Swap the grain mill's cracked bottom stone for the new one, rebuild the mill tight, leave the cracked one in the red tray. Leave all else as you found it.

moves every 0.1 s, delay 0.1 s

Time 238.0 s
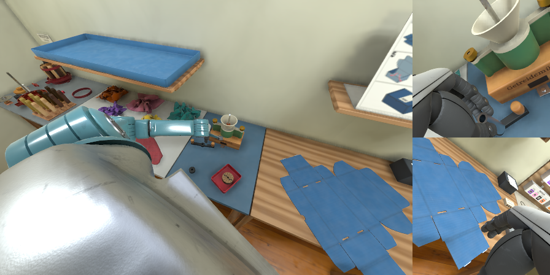C549 R633634220500600500574500568096t515488623i521606624m504606625e571591146 L503641374500600501488501401009t515467624i524444625m506441625e430579332 E547550

L521454514499508500500
L523455515500508500500
L525456517500507500500
L527458518500507500500
L528460518500508500500
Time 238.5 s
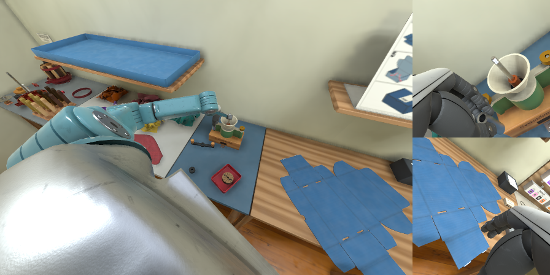C549 R633634220500600500574500568096t515488623i521606624m504606625e571591146 L516618383500600500474500403009t515467624i524444625m507441624e438574339 E547550

L529461519500508500500
L530463520500507500500
L529469520500506499500
L526480518500505499500
L519494513501504500500
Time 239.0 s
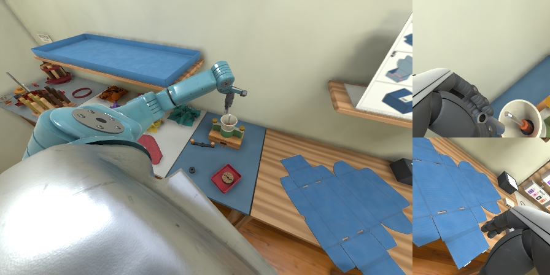C549 R633634220500600500574500568096t515488623i521606624m504606625e571591146 L530601392500600500463500407009t515467624i524444625m507441624e454570345 E547550

L510508507501502500500e509499501
L504512502
hold
L500502500
hold
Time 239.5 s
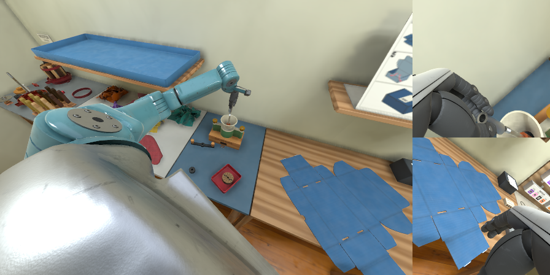C549 R633634220500600500574500568096t515488623i521606624m504606625e571591146 L533604394500600501461501408009t515467624i524444625m507441624e457571345 E547550

hold
L500503499500501497500t502491498m499503499
L500506499500501495500
L500506499
L500504500
L500505500
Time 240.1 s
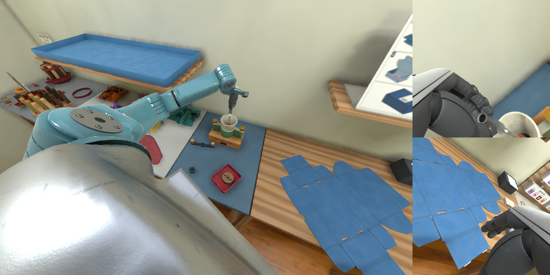C549 R633634220500600500574500568096t515488623i521606624m504606625e571591146 L534606394505600501460502408009t515467624i524444625m506441624e455572344 E547550

L500506500t501495499i499505499m501501500
L500504500
Li499505498
L500500500t501494498m500502499
hold
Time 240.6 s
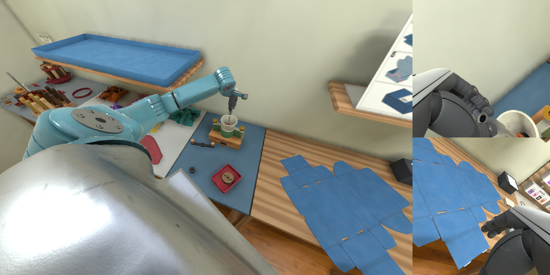C549 R633634220500600500574500568096t515488623i521606624m504606625e571591146 L534608394505600500460502408010t515467624i524444625m507441625e454572344 E547550

hold
L500508500
L500517500
L500527500
L500531500
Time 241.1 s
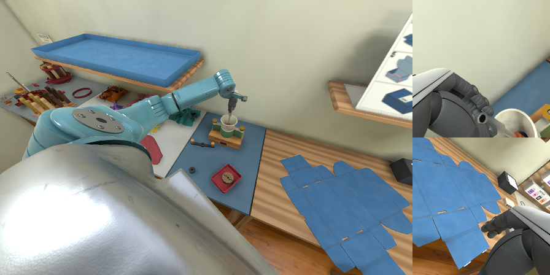C549 R633634220500600500574500568096t515488623i521606624m504606625e571591146 L534613394505600501460502408010t515467624i524444625m506441625e454575343 E547550

L500529500
L499523500
L500516500
L500510500
L500505500
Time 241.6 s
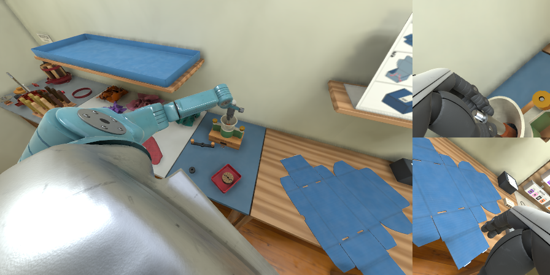C549 R633634220500600500574500568096t515488623i521606624m504606625e571591146 L534625394504600500460502408010t515467624i524444625m506441625e455579340 E547550

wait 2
Lt501495499i499503499m500501500
Lt500498500i500501500
Lt500501500i500499500m500499500
Lt500501500i500499500
Lt500502500i500498500m500498500
L500499500t500503500i500498500m500497500
L500493500t500506500i500493500m500494500
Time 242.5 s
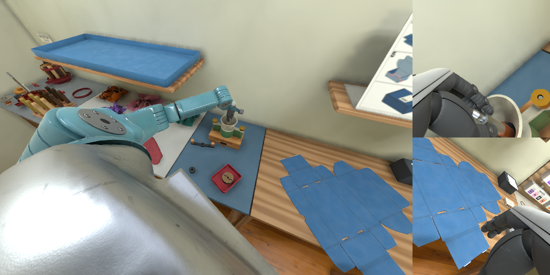C549 R633634220500600500574500568096t515488623i521606624m504606625e571591146 L533626394505600500460502408014t515470624i524442626m506439625e455579340 E547550

L500484500t500501500i500495500m500498500
L499475499500499500500t500505500i500491500m500494500
L497470498500498500500t500509500i500488500m500490500
L488475496500498500500m500490500
L477486493500497501500
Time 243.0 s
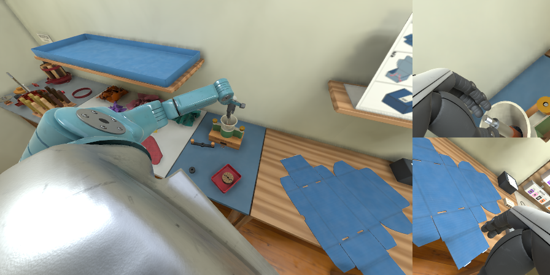C549 R633634220500600500574500568096t515488623i521606624m504606625e571591146 L532615394505600501462503408035t515478624i524429626m507429625e452575342 E547550

L466505489499496501500e467493497
L460520487499495501500
L460532487499495501500
L463537488500495501500
L465541489500495501500
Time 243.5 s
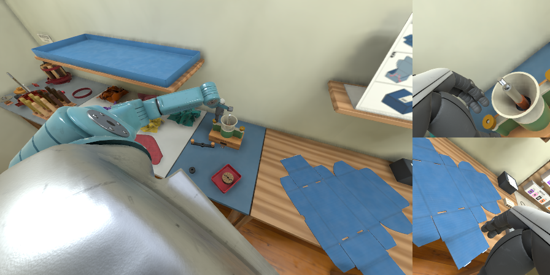C549 R633634220500600500574500568096t515488623i521606624m504606625e571591146 L514623388503600500469501405042t515482624i524425625m507425625e434574338 E547550

L468543490500495501500
L471545490499495502500
L474547491499495502500
L480549494500496501500
L486548496500496501500e504518489
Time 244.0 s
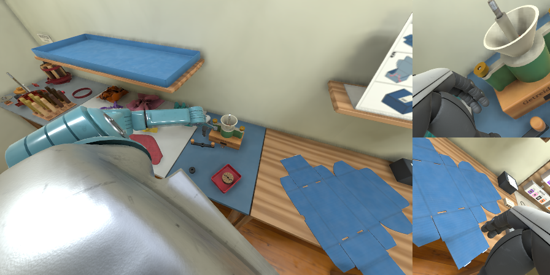C549 R633634220500600500574500568096t515488623i521606624m504606625e571591146 L498646383501600500478500402042t515482624i524425625m507425625e427578331 E547550

L493538497500497501500e508516492
L498526499
L500513500
hold
hold
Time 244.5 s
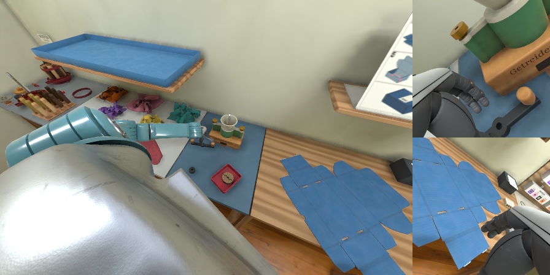C549 R633634220500600500574500568096t515488623i521606624m504606625e571591146 L496661382500600500481500402042t515482624i524425625m507425625e430583328 E547550

hold
L500508500
L500516500t500496500i500503500m500502500
L500520499500501500500t500494500i500505500m500504500
L500518500i500505500m500504500
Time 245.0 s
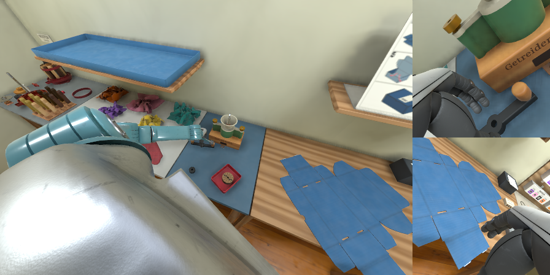C549 R633634220500600500574500568096t515488623i521606624m504606625e571591146 L496666382500600500480500402036t515479624i524428625m507427625e432586327 E547550

L500511500500501500500t500495500i500505500m500504500
Lt500496500i500505500m500504500
Lt500496500i500505500m500504500
L500500500t500496500i500506500m500504500
Lt500495500i500506500m500504500
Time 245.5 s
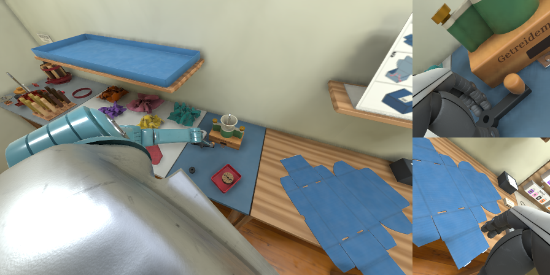C549 R633634220500600500574500568096t515488623i521606624m504606625e571591146 L496669382500600500480500402024t515473625i524435626m506433625e433587326 E547550

Lt500501500i499501500m500504501
Lm500504500
Lt500496499i499504499m500500499
Lt501489498i500506499m500501499
L500495500t501487497i500507498m500502499
